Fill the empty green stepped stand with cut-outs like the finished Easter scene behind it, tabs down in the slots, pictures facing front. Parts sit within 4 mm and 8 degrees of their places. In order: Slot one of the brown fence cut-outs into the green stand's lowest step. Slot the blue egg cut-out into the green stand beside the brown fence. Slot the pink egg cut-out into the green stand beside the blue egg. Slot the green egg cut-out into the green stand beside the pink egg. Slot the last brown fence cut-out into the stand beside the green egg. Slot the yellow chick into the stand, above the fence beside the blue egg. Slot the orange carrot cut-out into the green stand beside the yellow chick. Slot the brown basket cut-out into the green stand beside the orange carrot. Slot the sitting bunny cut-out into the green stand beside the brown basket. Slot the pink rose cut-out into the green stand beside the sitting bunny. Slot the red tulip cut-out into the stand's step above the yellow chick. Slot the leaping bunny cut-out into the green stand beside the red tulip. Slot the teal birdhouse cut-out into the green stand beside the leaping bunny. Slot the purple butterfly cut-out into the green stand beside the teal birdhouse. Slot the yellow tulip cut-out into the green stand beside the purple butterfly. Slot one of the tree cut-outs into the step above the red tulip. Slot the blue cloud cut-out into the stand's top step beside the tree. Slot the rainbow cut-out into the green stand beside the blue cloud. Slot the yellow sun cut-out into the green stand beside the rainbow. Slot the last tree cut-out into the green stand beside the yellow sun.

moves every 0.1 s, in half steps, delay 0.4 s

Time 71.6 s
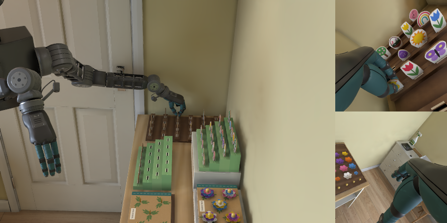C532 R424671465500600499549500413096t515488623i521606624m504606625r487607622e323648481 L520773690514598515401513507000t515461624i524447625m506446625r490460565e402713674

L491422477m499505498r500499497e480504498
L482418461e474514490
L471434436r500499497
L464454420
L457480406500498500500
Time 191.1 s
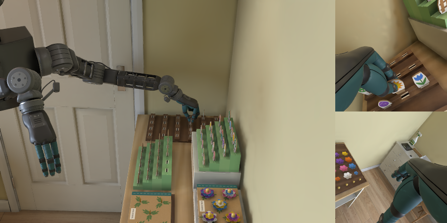C532 R424671465500600499549500413096t515488623i521606624m504606625r487607622e323648481 L536762661513599499401513505000t515461625i524449626m506446625r490460560e416709674

L449474407500498500500
L456478402
L463480398500498502500r500499499
L470478395500496502500
L474476394
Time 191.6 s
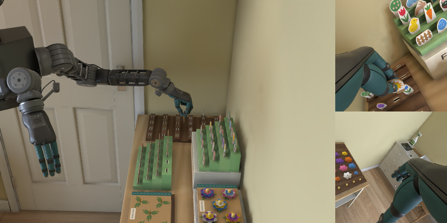C532 R424671465500600499549500413096t515488623i521606624m504606625r487607622e323648481 L525747645514599500401514504000t514461624i524448626m506446625r490458557e408712674

L474478394500498500500
L475480392500498500500
L475480392500496502500e550510470
L477480392
L476486394
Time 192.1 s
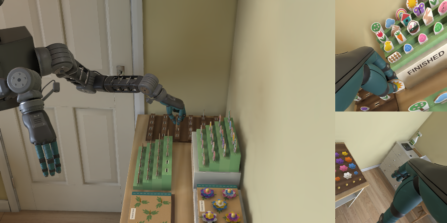C532 R424671465500600499549500413096t515488623i521606624m504606625r487607622e323648481 L516741619514599500401514501000t514461624i524448626m506446625r490457556e409718668

L476498394
L478516405500498500500
L482536422e530510466
L487554448
L494560472
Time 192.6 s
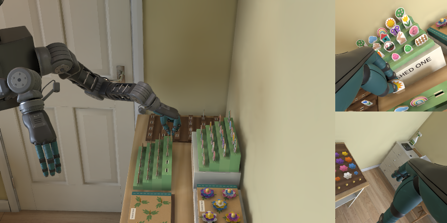C532 R424671465500600499549500413096t515488623i521606624m504606625r487607622e323648481 L509737592513599500401513499000t514461624i524448626m506446625r490457556e421721660

L496550489
L498532498
L500516500
hold
hold
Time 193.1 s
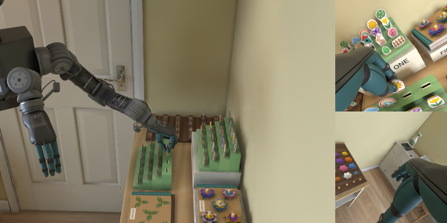C532 R424671465500600499549500413096t515488623i521606624m504606625r487607622e323648481 L506748577513599501401513498000t514461624i524448626m506446625r490457556e427724652

hold
L500500500500498500500
L500500500500492500500
L498502498500490500500
L498504498
L500506500500498500500
L500506502
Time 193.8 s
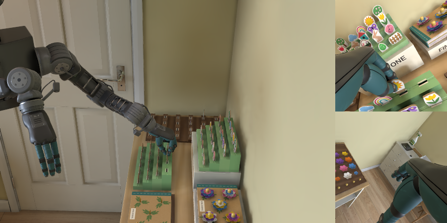C532 R424671465500600499549500413096t515488623i521606624m504606625r487607622e323648481 L506751576513599500401513498000t514461624i524448626m506446625r490457556e425725652

L500508500t503488495
L500510500
L500512500
L500512500
L500512500
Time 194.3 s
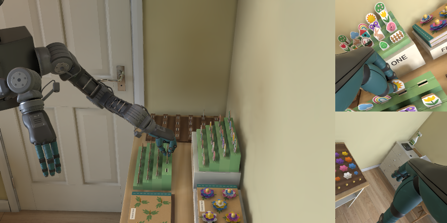C532 R424671465500600499549500413096t515488623i521606624m504606625r487607622e323648481 L506752576513599501401513493000t514461624i524448626m506446625r490457556e425726650

L500508500
hold
hold
hold
Lt501493498i499504499m500503499
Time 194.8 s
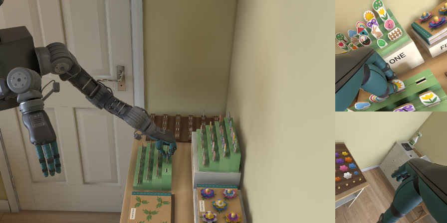C532 R424671465500600499549500413096t515488623i521606624m504606625r487607622e323648481 L506755576513599501401513493000t515461624i524448626m506446625r490457556e424727650

Lt500499500i500501500m500501500
Lt500502500i500498500m500498500
Lt500503500i500494501m500496500
Li500495501
Lm500498500
Li501493501r500501502
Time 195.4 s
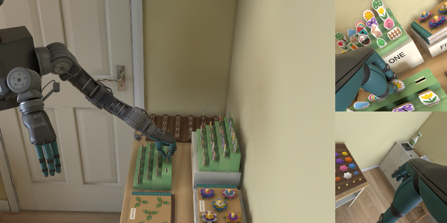C532 R424671465500600499549500413096t515488623i521606624m504606625r487607622e323648481 L506755576513599501401513493000t515462624i524448626m506446625r490457556e424727650

Lt500499500i500497499r500501505
Lr500501505
Li501497499r500501506
Li501497500r500501505
Lr500501504
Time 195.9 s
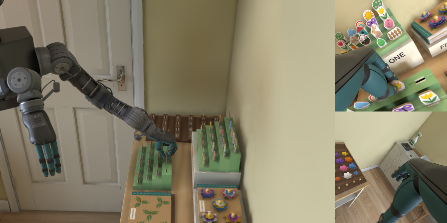C532 R424671465500600499549500413096t515488623i521606624m504606625r487607622e323648481 L506755576513599501401513493005t515465624i523446627m506443625r490458557e424727650

L498498502
L498492502r500500501
L498482500t500505500i500495499m500495500r500500501e507494504
L500468500e514492503
L504458509i500496500e513490505
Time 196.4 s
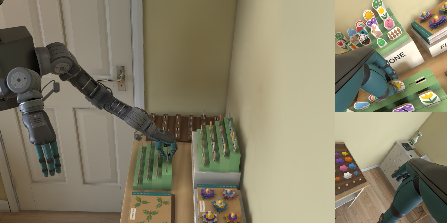C532 R424671465500600499549500413096t515488623i521606624m504606625r487607622e323648481 L506755576513599501401513493006t515464624i524443626m506443625r490460565e424727650

L510454527
L521462552
L534478579
L542496597502502500500
L546510607
